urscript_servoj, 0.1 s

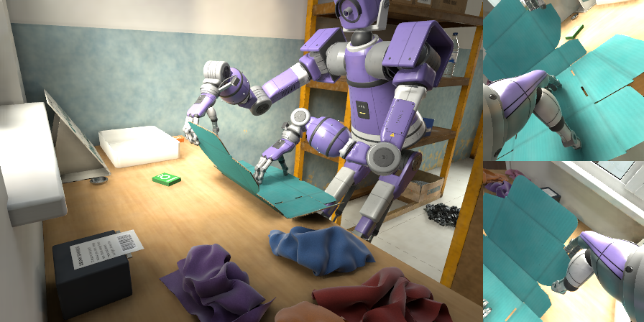R joints 80 23 -29 85 42 -87 17, 627 -129 900, -13 12 -98, 97 24 -10, 63, tips 15 9 125, 21 88 125, 4 85 125, -13 86 122. L joints 53 10 -63 112 -9 -96 62, 419 -50 752, 2 0 -100, -100 0 -2, 96, tips 15 19 120, 21 -112 121, 3 -113 122, -13 -112 118. Torso joints 384. Base. Camera 1041 740 1155, -50 -80 -33, -85 53 2
servoj([1.3957, 0.3958, -0.5147, 1.4783, 0.7299, -1.5171, 0.3021]) # right
rq_move(89) # right
set_thumb([0.015, 0.009, 0.125]) # right
set_index([0.021, 0.088, 0.125]) # right
set_middle([0.004, 0.085, 0.125]) # right
set_ring([-0.013, 0.086, 0.122]) # right
servoj([0.9173, 0.1778, -1.0910, 1.9514, -0.1527, -1.6698, 1.0738]) # left
rq_move(0) # left
set_thumb([0.015, 0.019, 0.120]) # left
set_index([0.021, -0.112, 0.121]) # left
set_middle([0.003, -0.113, 0.122]) # left
set_ring([-0.013, -0.112, 0.118]) # left
set_torso([0.384])
set_base([0.000, 0.000, 0.0000])

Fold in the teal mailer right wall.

servoj([1.3728, 0.4606, -0.4698, 1.6159, 0.8769, -1.6219, 0.2140]) # right
rq_move(85) # right
set_thumb([0.015, 0.007, 0.125]) # right
set_index([0.021, 0.085, 0.126]) # right
set_middle([0.004, 0.087, 0.125]) # right
set_ring([-0.013, 0.087, 0.122]) # right
servoj([0.9163, 0.1760, -1.0804, 1.9274, -0.1216, -1.6617, 1.0659]) # left
set_thumb([0.016, 0.019, 0.120]) # left
set_index([0.021, -0.111, 0.120]) # left
set_middle([0.005, -0.112, 0.124]) # left
set_ring([-0.013, -0.112, 0.119]) # left
set_base([0.000, 0.000, -0.0001])
